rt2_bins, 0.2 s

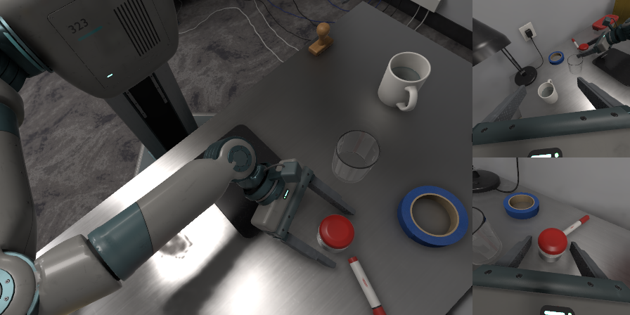R 681 71 24, 72 31 -62, 39 -92 0, 96. L 445 393 252, 75 -26 -61, -43 -89 -15, 128. Camera 704 -86 638, -40 18 -90, 63 76 -14

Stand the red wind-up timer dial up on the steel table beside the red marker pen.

0 116 123 142 128 128 128 64 128 128 128 128 128 128 0
